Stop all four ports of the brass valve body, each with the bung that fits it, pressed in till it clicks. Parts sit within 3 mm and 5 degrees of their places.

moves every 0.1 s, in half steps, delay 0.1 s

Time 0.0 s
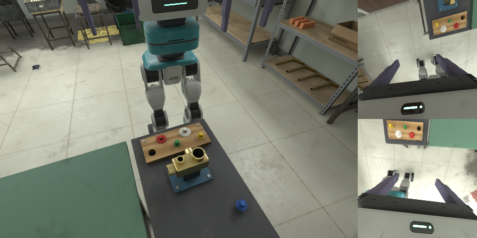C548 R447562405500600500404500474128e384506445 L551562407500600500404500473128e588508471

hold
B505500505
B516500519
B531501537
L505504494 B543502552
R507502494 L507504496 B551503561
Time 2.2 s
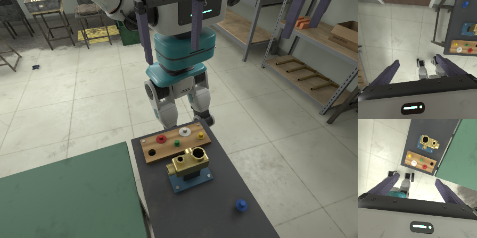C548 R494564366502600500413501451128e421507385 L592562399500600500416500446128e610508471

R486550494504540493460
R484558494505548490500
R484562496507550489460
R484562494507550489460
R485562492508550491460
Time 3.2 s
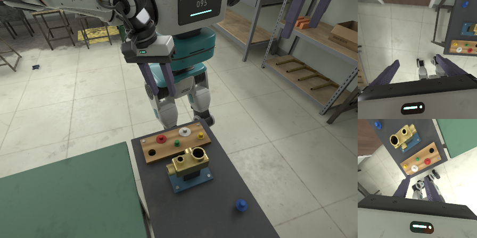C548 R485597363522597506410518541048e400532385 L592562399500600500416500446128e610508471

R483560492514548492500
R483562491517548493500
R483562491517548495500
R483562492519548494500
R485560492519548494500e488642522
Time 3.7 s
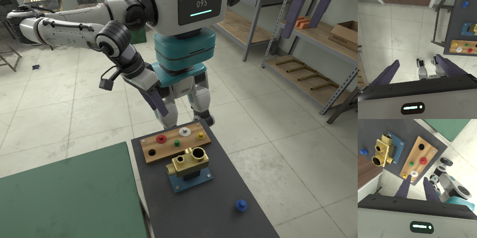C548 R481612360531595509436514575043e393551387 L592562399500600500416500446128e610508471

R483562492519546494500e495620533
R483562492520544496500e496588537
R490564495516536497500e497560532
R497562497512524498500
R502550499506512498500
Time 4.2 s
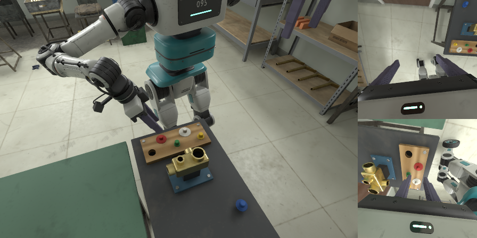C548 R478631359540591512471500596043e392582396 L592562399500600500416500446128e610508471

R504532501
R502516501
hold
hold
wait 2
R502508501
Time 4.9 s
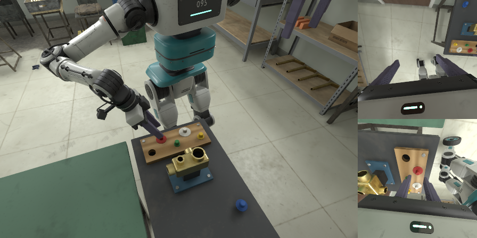C548 R478635359541591511473500596043e392584397 L592562399500600500416500446128e610508471

R504520501
R508532500
R511540501
R509536502
R504526501500502500460
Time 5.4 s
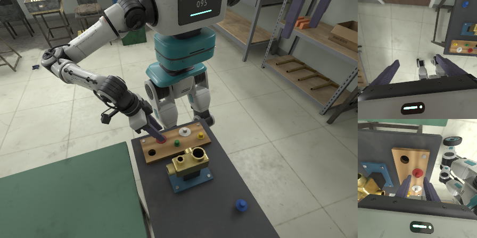C548 R480642359541591512473500596043e392585396 L592562399500600500416500446128e610508471

R504514501500502500460
R502506501500500500460
R500500500500500500470
hold
R500500500
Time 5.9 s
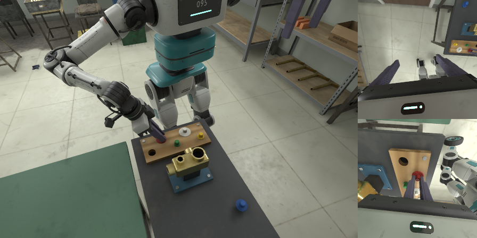C548 R481646359541591511474500596015e393587397 L592562399500600500416500446128e610508471

hold
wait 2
R500484500
R502464499
R508442491
R518430482
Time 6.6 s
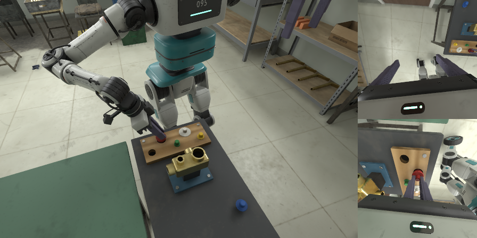C548 R481640359541591511474500596015e393585396 L592562399500600500416500446128e610508471

R527440471
R535456463e536506454
R538462459
R546458453
R554450444
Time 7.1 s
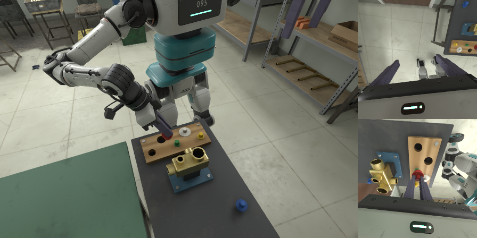C548 R491625349541591512474499596015e404585382 L592562399500600500416500446128e610508471

R563444438
R565438433
R565438433e594482439
R561444438498500499500e574460449
R549458448e556462463
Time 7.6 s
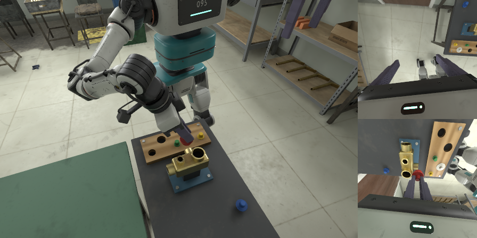C548 R506611333540591513473499596015e425587368 L592562399500600500416500446128e610508471

R535486463e538482480
R522510477e521500494
R511524488
R503524495
R499512498
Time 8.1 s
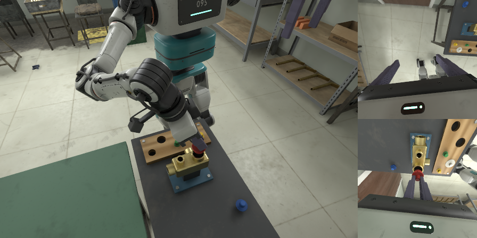C548 R513612326541590512473500596015e435583363 L592562399500600500416500446128e610508471

hold
hold
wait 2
R501508502
R501514502
R500516500
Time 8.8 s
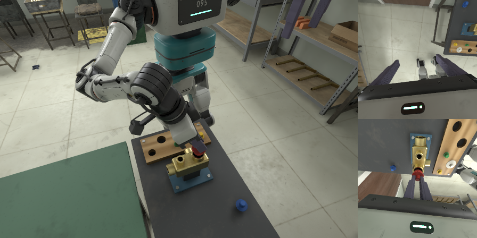C548 R513613326541590511473500596015e434583363 L592562399500600500416500446128e610508471

R500514500
R500514500
R500516500
R498524501501500502500
R497532503503500503500
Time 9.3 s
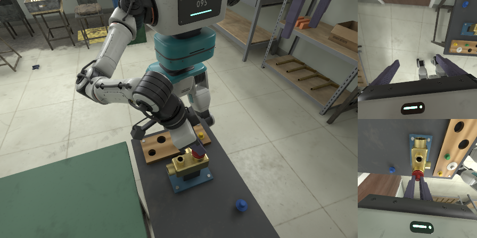C548 R513618326541590511473500596015e433585364 L592562399500600500416500446128e610508471

R493540506504500507500
R492554507505500509500
R492556507
R492554507507498508500
hold
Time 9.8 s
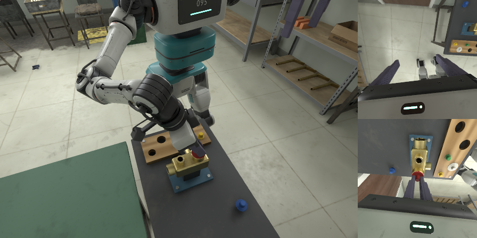C548 R513618326541590511474500596015e433586364 L592562400500600500416500446128e610508471

hold
R493534506504500507500
R497518503503500503500
R499506502501500502500
R500496500
R500492500500500500500
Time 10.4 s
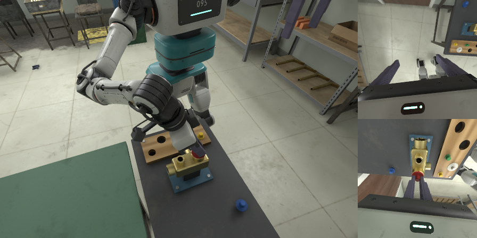C548 R513618326541590511473500596015e434586364 L592563399500600500416500446128e610508471

hold
hold
R500494500500500500527
hold
R500496500
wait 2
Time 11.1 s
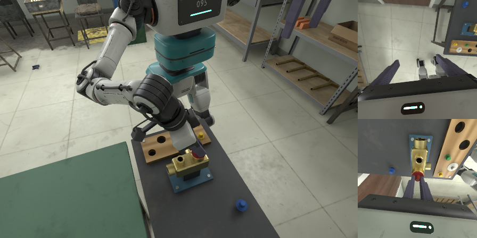C548 R514618326541590511473500596028e434586364 L592562399500600500416500446128e610508471

hold
hold
hold
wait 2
R496486499
R492470502500498500500
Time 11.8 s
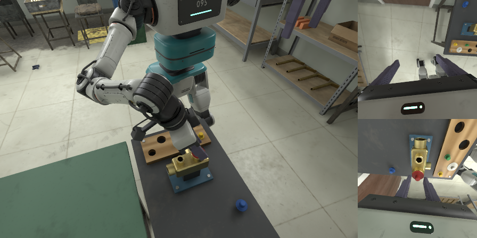C548 R513617326541591511473500596042e434585364 L592562399500600500416500446128e610508471

R483466513495494506500
R475476528493488511500
R465496550486478517500e464478505
R454514570483468522500e451476510
R452530577483464526500e453476512
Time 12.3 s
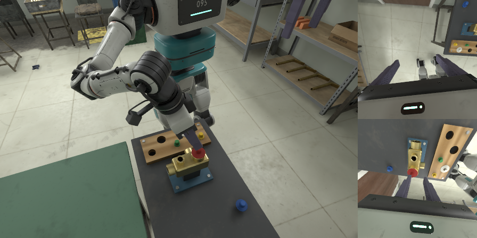C548 R508612332533594509464504593042e429581364 L593563399500600500416500446128e610508471

R454542576484462530500e469478507
R461558564488462531500e487494504
R469568549492466528500
R479572533494474521500
R487566520497484511500
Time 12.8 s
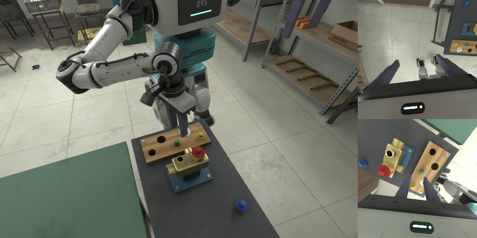C548 R496627351504600501432502574042e422580366 L592562399500600500416500446128e610508471

R495550510500492506500
R499532502
R502516499
hold
R500500500
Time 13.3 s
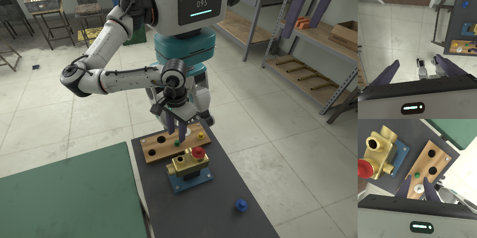C548 R495636353500600500428500570042e423583367 L592562399500600500416500446128e610508471

hold
hold
R500510500
R500520500
R500534500
R500542500
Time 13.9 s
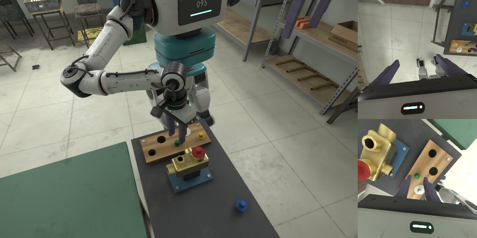C548 R495639353500600500429500570042e422583368 L592562399500600500416500446128e610508471

R500538500
R500526500500500500460
R500514500499500498460
R500506500500500500460
R500502500500500500464
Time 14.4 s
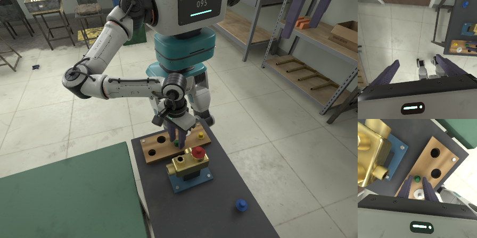C548 R495647353500600500429500570016e422586369 L592562399500600500416500446128e610508471

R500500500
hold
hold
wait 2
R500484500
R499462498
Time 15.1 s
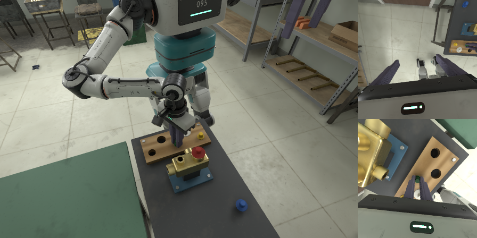C548 R495647353500600500429500570015e422586369 L592562399500600500416500446128e610508471

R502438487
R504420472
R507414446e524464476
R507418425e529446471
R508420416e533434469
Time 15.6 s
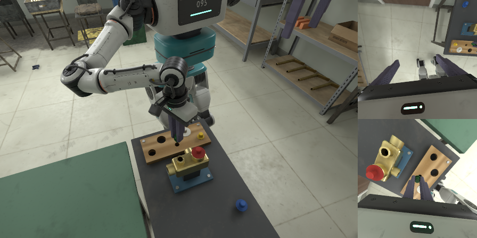C548 R496628344500600501429500570016e427577364 L592562399500600500416500446128e610508471

R508422416e534432473
R508428422e534442480
R507442433e533450484
R504472451
R502500466
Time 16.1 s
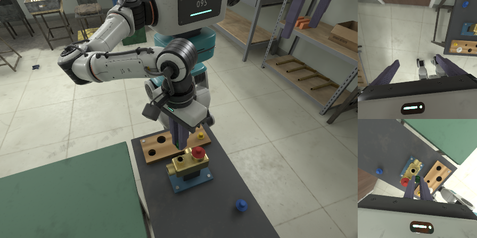C548 R498609324500600501428499570015e435563358 L592562399500600500416500446128e610508471

R501520481
R500524494
R500516500
R500506500
hold
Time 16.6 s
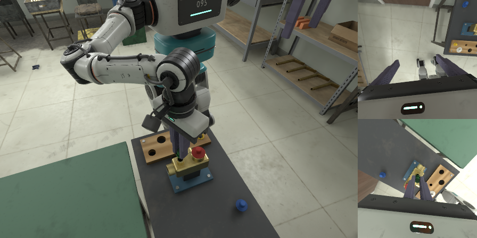C548 R498613321500600500428500570015e436564358 L592562399500600500416500446128e610508471

hold
hold
R501508502
R501514502
R500516500
R499514498
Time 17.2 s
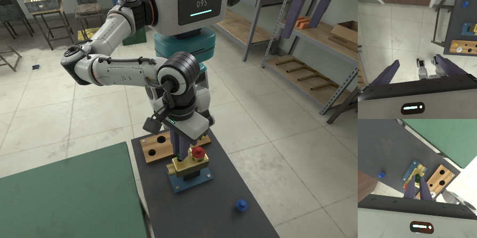C548 R498615321500600500428500570015e436565358 L592562399500600500416500446128e610508471

R500514500
R500516500
R501526502
R499538502502500501500
R497546505505500503500
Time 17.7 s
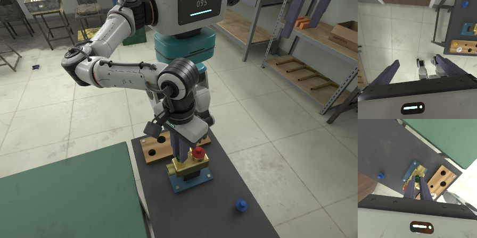C548 R498618321500600500429500570015e435566359 L592562399500600500416500446128e610508471

R495556506506500505500
R495552506
hold
hold
R497532505505500503500
R499516502502500501500
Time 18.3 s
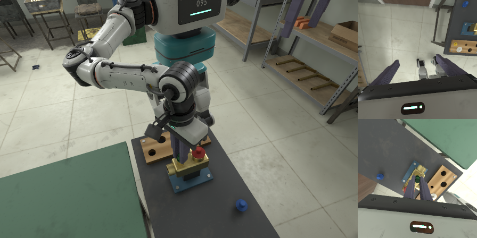C548 R498620321500600500429500570015e436567359 L592562400500600500416500446128e610508471

R501504502502500499500
R500494500
hold
R500492500
hold
hold
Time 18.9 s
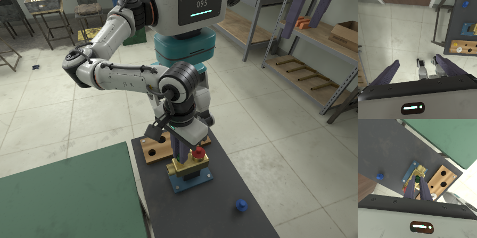C548 R498619321500600500429500570015e435567359 L592562399500600500416500446128e609508471

R500494500500500500527
R500496500
hold
hold
hold
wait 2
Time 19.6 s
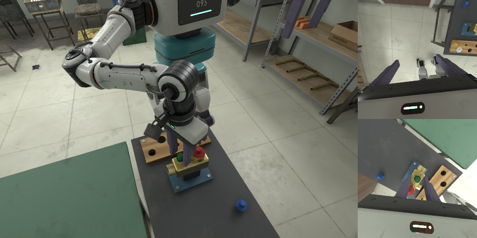C548 R498619321500600500429500570042e435567359 L592562399500600500416500446128e610508471

hold
hold
hold
R501502502
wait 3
R500486500
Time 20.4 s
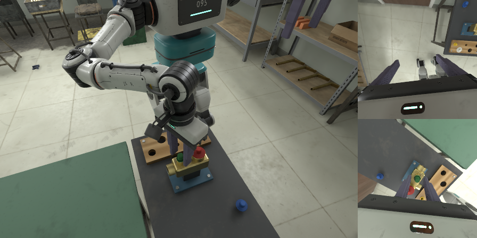C548 R498619321500600500429500570042e435567359 L592562399500600500416500446128e610508471

R502472499498498501500
R515464494494494500500e513480494
R529464485490486501500e521480494
R551478476484478501500e539488491
R569494467476470503500e553490488
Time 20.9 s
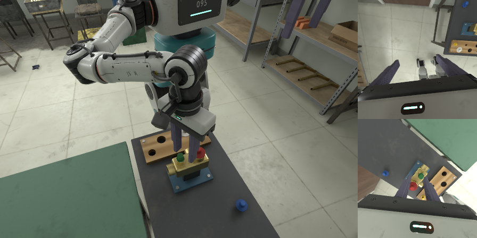C548 R504611318500600493422505562042e440563357 L592562399500600500416500446128e610508471

R580508461472464504500
R582514461471462507500
R579524464469464509500
R578534466470464511500
R574544468470464513500
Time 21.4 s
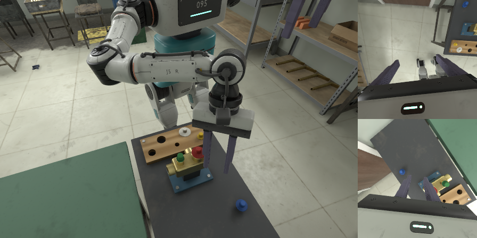C548 R524615309499595469407511534042e453563356 L592562399500600500416500446128e609508471

R572548468469464514500
R566550470470468513500
R558552472475472514500
R543552475481480512500e541520511
R525552478488488508500e526516509
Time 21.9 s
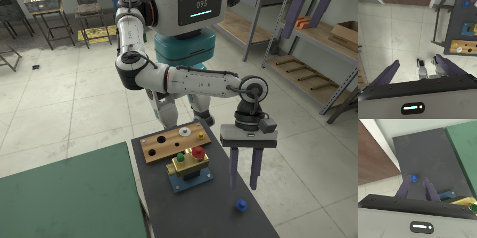C548 R543630300500584445400501502042e471570358 L592562399500600500416500446128e609508471

R510542485494494502500
R503530491
R501514496
R500506500500500500500
R498500501
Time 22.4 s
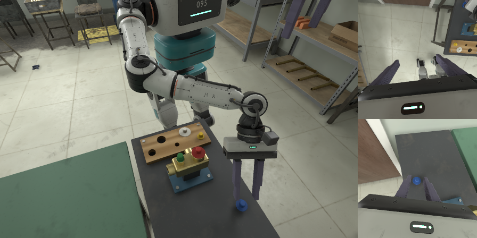C548 R544637298500582443400500499042e473572359 L592562399500600500416500446128e609508471

hold
hold
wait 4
R499498498
hold
hold
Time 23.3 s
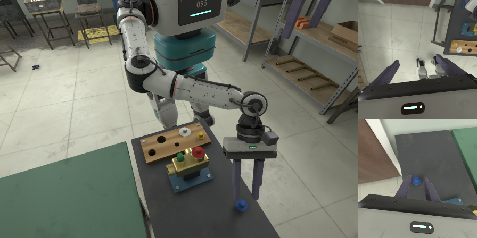C548 R544636298500582443400500499042e473572359 L592562399500600500416500446128e609508471

hold
R501510498
R500520494
R499532490
R500540487
R499536490
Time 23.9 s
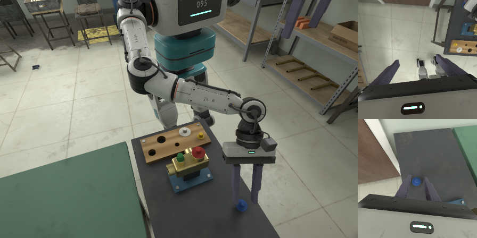C548 R544643296500582443400500499042e474575360 L592562399500600500416500446128e609508471

R500524492500500500460
R501514496500500500460
R502506499500500500460
R500502500500500500464
hold
